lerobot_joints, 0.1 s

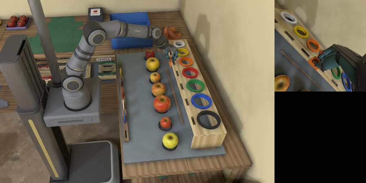R joints -7 24 15 89 -29 34 36, 580 159 189, 2 0 -100, 100 5 2, 1, tips 13 32 104, 18 45 105, 4 45 105. Torso joints 512. Base. Camera 279 -925 1028, 7 71 -70, 99 -10 0
{"j1.pos": -7.1, "j2.pos": 23.6, "j3.pos": 14.9, "j4.pos": 89.2, "j5.pos": -29.4, "j6.pos": 33.7, "j7.pos": 36.0, "grip.pos": 1, "thumb_x.pos": 13.3, "thumb_y.pos": 32.0, "thumb_z.pos": 104.3, "index_x.pos": 17.9, "index_y.pos": 45.4, "index_z.pos": 105.0, "middle_x.pos": 3.9, "middle_y.pos": 44.8, "middle_z.pos": 104.7, "t1.pos": 511.8, "forward.pos": 0.0, "left.pos": 0.0, "turn_left.pos": 0.0}

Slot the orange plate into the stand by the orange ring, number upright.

{"j1.pos": -14.8, "j2.pos": 32.3, "j3.pos": 12.0, "j4.pos": 76.0, "j5.pos": -34.4, "j6.pos": 38.5, "j7.pos": 43.7, "grip.pos": 0, "thumb_x.pos": 14.1, "thumb_y.pos": 42.0, "thumb_z.pos": 101.0, "index_x.pos": 17.1, "index_y.pos": 39.5, "index_z.pos": 103.1, "middle_x.pos": 4.0, "middle_y.pos": 40.5, "middle_z.pos": 102.5, "t1.pos": 511.8, "forward.pos": 0.0, "left.pos": 0.1, "turn_left.pos": 0.0}
